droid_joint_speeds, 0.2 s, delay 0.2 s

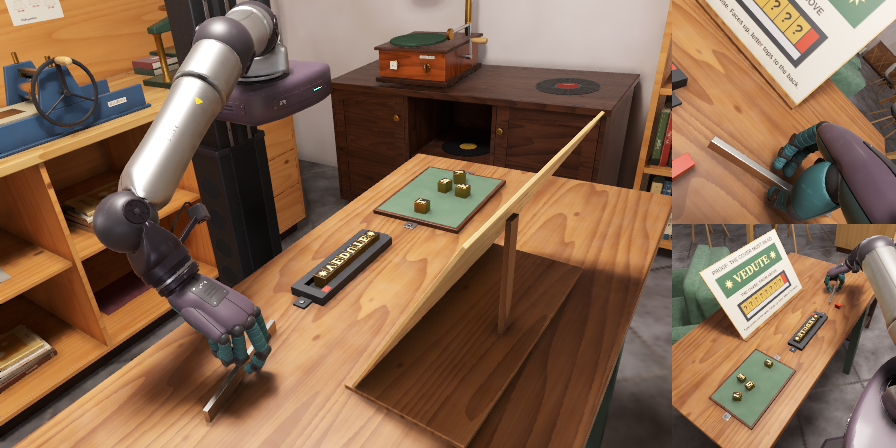R joints 51 86 -31 32 -106 -69 80, 500 -529 28, 0 0 -100, 96 27 0, 19, tips 15 30 125, 24 64 125, 6 64 125, -10 41 66, -21 39 60. Torso joints 775. Base. Camera 973 -860 528, -57 67 -48, 79 61 -9

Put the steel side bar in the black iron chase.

[0.00, 0.00, 0.00, 0.00, 0.00, 0.00, 0.00, 0.91, -0.001, 0.035, -0.005, 0.000, -0.016, 0.000, 0.000, -0.021, 0.000, 0.000, 0.000, 0.000, 0.000, 0.000, 0.000, 0.000, 0.000, 0.000, 0.00]
